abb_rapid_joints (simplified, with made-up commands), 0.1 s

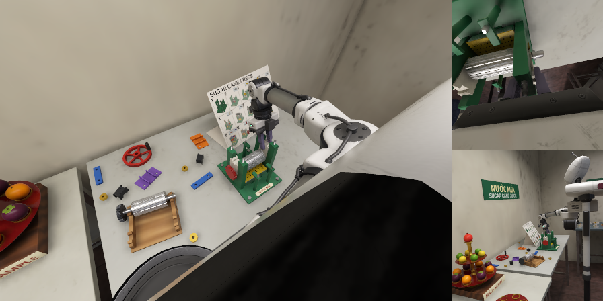R joints 88 102 -104 81 101 -100 -11, 543 -451 147, -38 0 -93, 0 -100 0, 27. Torso joints 670. Base. Head -34 49. Camera 235 -44 659, 55 -37 -75, -56 -83 0
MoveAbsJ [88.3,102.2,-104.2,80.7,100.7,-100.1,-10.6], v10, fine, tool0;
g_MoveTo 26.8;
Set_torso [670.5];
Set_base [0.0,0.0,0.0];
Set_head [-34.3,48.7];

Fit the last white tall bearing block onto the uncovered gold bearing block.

MoveAbsJ [88.3,101.8,-104.3,80.7,100.3,-99.9,-10.6], v40, fine, tool0;
g_MoveTo 0.3;
Set_base [-0.1,-0.2,0.0];
